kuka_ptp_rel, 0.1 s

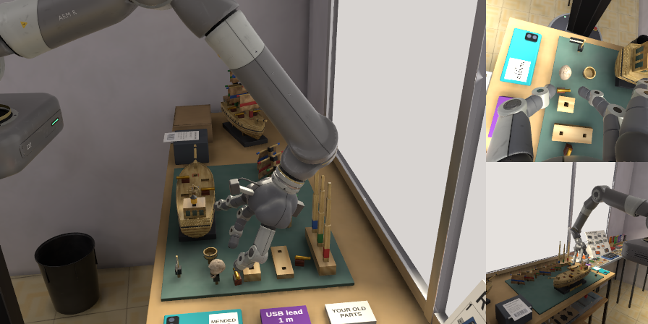R joints -5 64 -11 79 -15 82 -137, 548 -32 85, -52 -1 -85, -22 97 12, 42, tips 0 -34 176, 30 123 158, 0 31 178, -30 124 157. Torso joints 845. Base. Camera 598 -830 668, -4 90 -43, 100 3 -3

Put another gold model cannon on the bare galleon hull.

PTP_REL {A1 -0.14, A2 0.22, A3 0.05, A4 -0.15, A5 -0.27, A6 -0.11, A7 -0.21}
GRIP(41.9)
